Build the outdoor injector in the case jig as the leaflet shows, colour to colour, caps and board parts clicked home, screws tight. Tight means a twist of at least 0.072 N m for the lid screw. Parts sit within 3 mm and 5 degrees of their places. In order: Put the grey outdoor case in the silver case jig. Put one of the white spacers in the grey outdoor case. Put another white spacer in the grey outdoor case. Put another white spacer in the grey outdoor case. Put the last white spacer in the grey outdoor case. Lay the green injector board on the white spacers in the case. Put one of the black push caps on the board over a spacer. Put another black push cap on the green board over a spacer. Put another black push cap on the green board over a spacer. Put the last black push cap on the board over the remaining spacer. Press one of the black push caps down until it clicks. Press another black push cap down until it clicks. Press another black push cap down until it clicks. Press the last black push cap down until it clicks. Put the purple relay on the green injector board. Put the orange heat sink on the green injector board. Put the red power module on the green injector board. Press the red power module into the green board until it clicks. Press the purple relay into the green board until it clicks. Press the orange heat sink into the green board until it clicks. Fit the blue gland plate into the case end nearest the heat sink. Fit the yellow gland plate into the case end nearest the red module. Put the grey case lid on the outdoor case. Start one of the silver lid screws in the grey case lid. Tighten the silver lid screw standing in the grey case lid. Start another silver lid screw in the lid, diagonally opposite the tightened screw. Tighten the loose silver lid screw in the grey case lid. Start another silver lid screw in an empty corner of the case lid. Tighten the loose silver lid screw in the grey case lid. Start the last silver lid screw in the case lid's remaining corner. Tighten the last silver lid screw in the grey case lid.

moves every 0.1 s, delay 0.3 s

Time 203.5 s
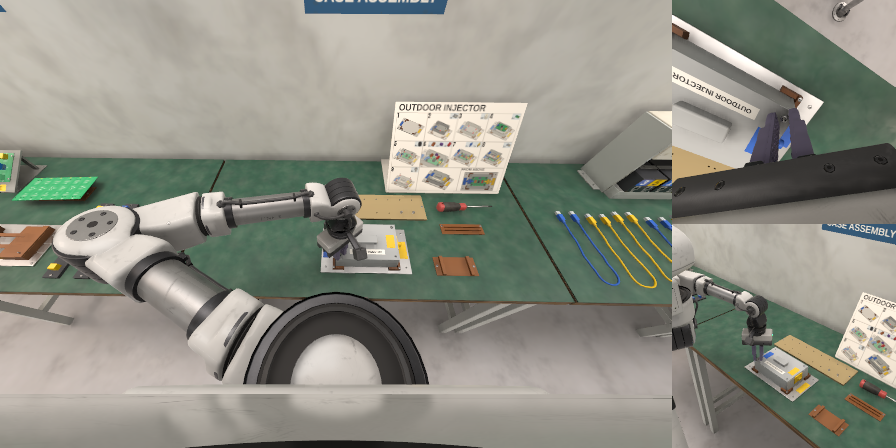C555 R504647326499600498441498420013e421576294 E500555

R500500500500441501500e499505500
R500500500500441500500
R500499500500441500500e500505499
R500500500500441501500
R500500500500441501500
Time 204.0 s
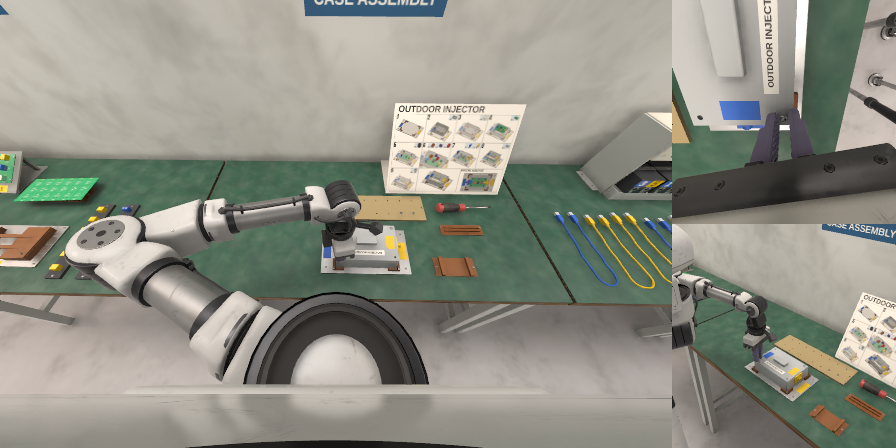C555 R504647326500600499549499413013e420580293 E500555

R500500500500441500500e501508499
R500500500501441500500
R500500500500441501500
R500500500500441500500e500506499
R500500500500441500500
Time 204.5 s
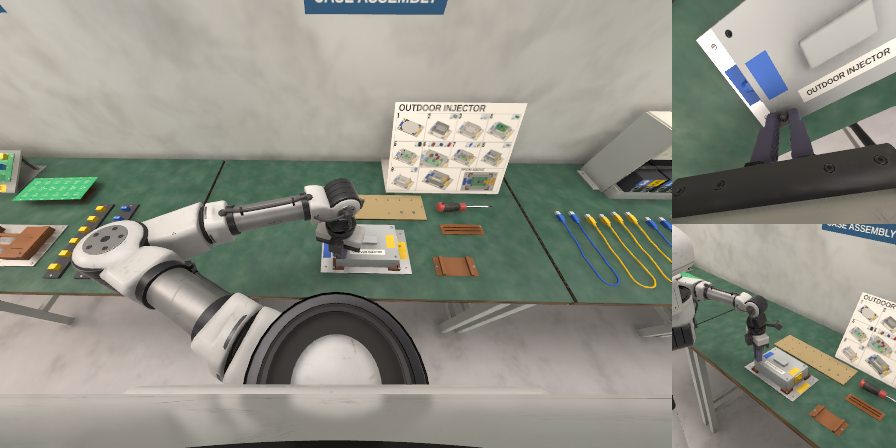C555 R504647326500600499600500499013e420584293 E500555

R500500500500441501500
R500500500500444501494
R500500500500460500500
hold
R500500500500515500500e498493500
